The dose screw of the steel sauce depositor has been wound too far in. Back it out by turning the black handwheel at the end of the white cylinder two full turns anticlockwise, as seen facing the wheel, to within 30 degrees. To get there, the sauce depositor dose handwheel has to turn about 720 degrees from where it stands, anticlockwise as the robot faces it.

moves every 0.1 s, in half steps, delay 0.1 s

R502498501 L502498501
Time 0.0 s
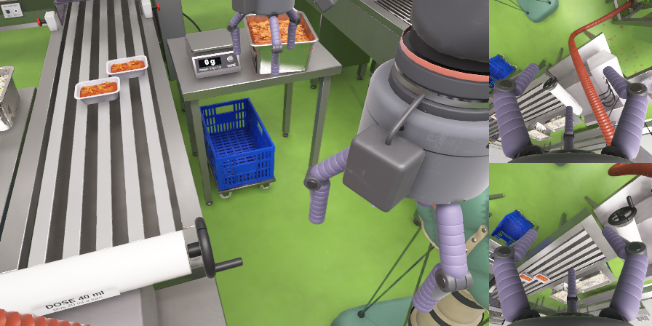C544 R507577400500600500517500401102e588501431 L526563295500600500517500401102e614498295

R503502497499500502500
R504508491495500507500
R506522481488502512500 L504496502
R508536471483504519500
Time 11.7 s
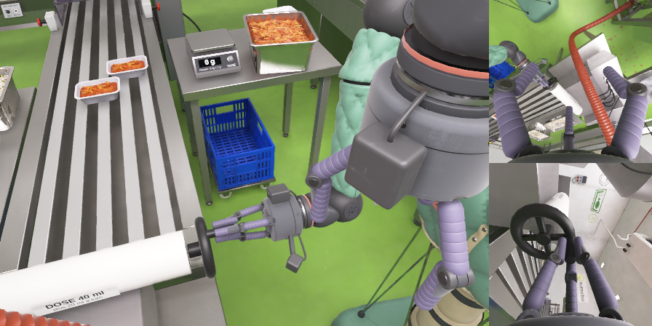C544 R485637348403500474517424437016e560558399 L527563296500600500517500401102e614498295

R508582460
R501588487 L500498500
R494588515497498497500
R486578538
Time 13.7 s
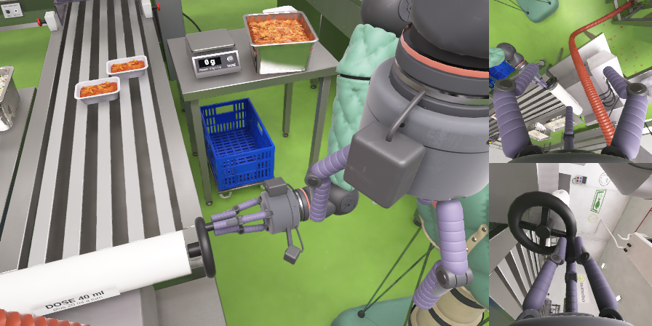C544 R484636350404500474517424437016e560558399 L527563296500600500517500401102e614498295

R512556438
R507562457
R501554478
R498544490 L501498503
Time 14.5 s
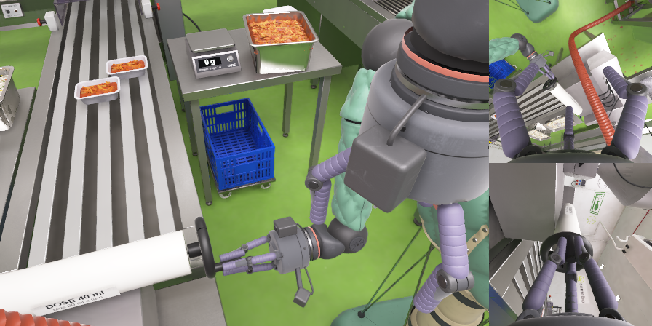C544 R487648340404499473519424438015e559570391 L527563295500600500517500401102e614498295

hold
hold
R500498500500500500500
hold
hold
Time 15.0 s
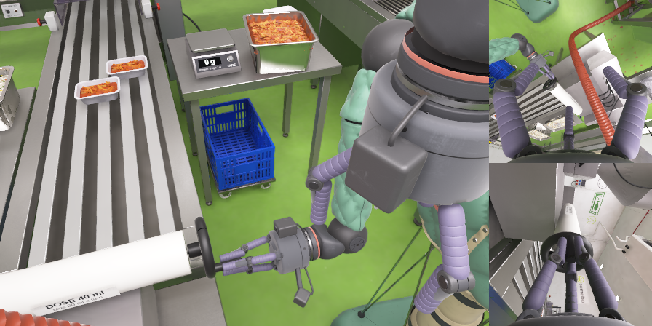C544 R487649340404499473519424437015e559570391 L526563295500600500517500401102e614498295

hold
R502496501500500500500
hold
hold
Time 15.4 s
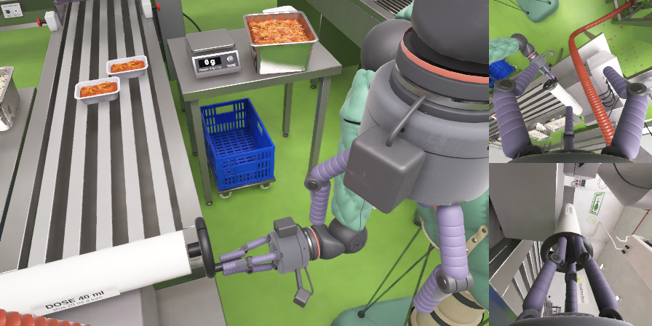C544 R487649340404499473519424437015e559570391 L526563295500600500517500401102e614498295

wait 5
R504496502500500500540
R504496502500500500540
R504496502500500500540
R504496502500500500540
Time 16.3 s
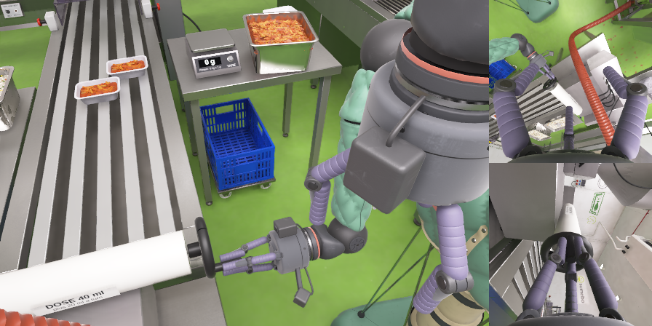C544 R487648340404498472519424437019e559570391 L526563295500600500517500401102e615498295

R501498503500500500540
R501498503500500500540
R501498503500500500539
hold
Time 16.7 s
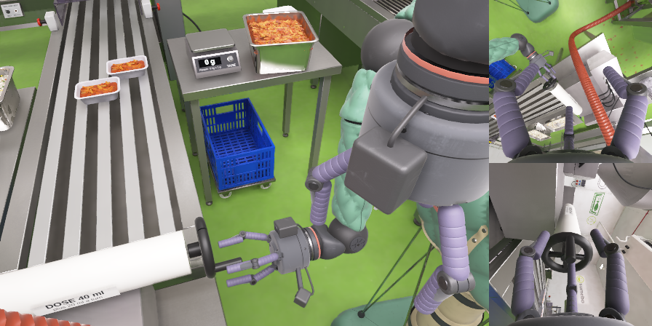C544 R487649340404499472519424437088e559570391 L526563295500600500517500401102e615498295

hold
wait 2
R501500503498500499500
R501504503497500497500
R507504505
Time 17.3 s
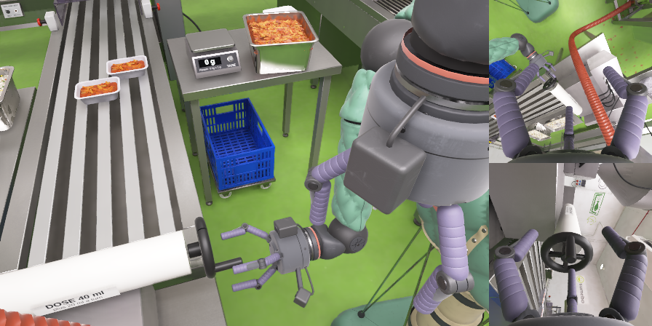C544 R487649340404499472519424437101e559570391 L526563295500600500517500401102e615498295

R517500507
R536498511
R552496516
R571498522
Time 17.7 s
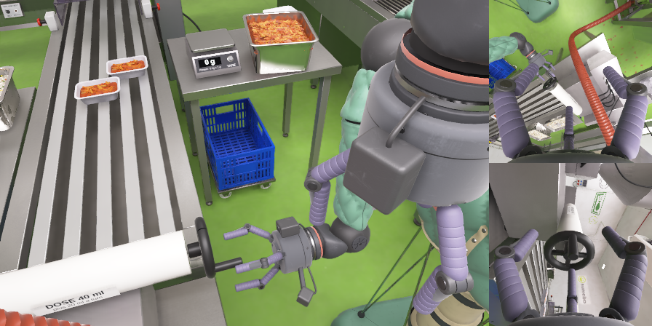C544 R490650340404500472518423438101e559570392 L526563295500600500517500401102e615498295

R581496524
R583496525
R577496522
R558496516
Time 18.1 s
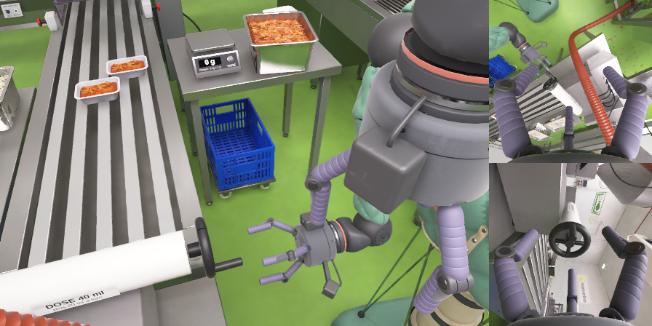C544 R502650344404500472518423438101e562568392 L527563295500600500517500401102e615498295

R540496513
R523498508
R511498505
hold
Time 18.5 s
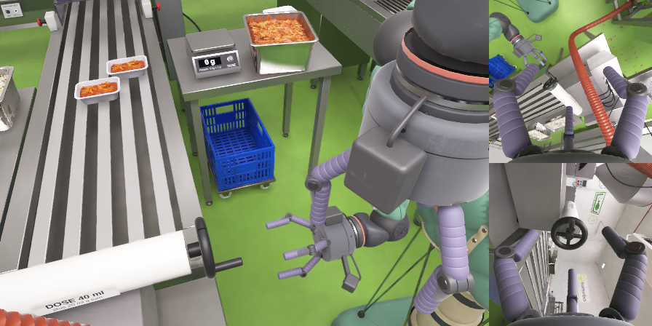C544 R510649346404500472518423438101e564567393 L527563295500600500517500401102e614498295

hold
hold
hold
hold
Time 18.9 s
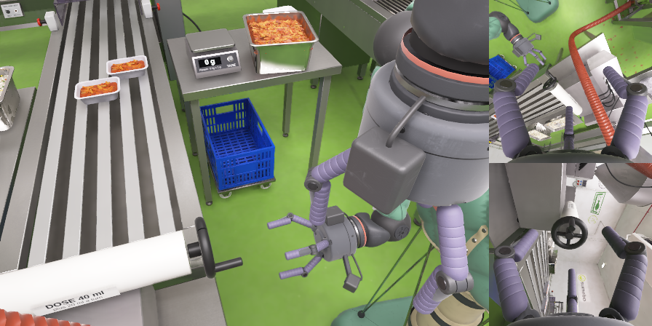C544 R511650346404500472518423438101e564567393 L526563295500600500517500401102e614498295

hold
hold
hold
hold
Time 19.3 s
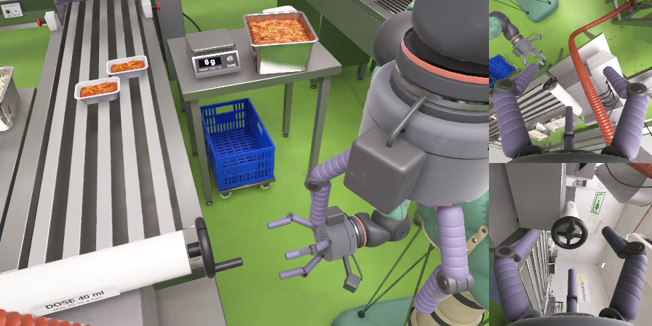C544 R510650346404500472518423438101e564567393 L526563295500600500517500401102e614498295

done
